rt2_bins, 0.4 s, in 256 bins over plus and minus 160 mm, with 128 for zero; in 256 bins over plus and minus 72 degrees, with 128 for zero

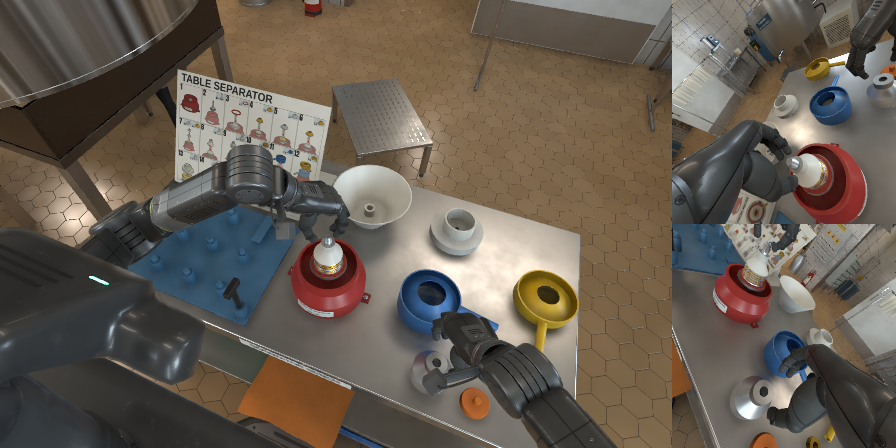R 368 -283 110, 0 0 -100, 86 51 0, 52, tips 15 13 124, 24 80 125, 7 81 125, -10 41 66, -21 40 59. L 468 1 197, 4 -2 -100, -71 70 -4, 29, tips 15 -24 125, 23 -69 126, 6 -68 126, -10 -41 59, -22 -41 54. Base. Camera 62 -188 810, 56 23 -79, 39 -92 1

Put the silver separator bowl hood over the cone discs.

0 126 132 123 128 128 128 116 128 128 128 128 128 128 128 128 128 128 128 128 128 128 128 116 187 138 128 129 128 143 128 130 127 128 125 128 128 126 127 128 128 131 129 129 131 128 128 128
